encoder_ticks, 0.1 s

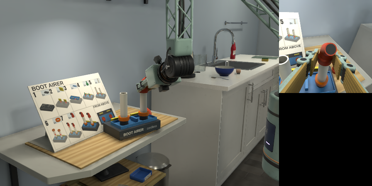R joints -19 44 137 -105 65 2, 686 -87 224, 50 -76 -43, -84 -55 0, 41. Torso joints 179. Base. Camera 486 1211 518, 17 -96 -24, -99 -17 0
1831,2554,3609,854,2790,2068,41,179,0,0,2048

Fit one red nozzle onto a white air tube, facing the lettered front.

1836,2549,3610,851,2777,2064,58,178,0,0,2048
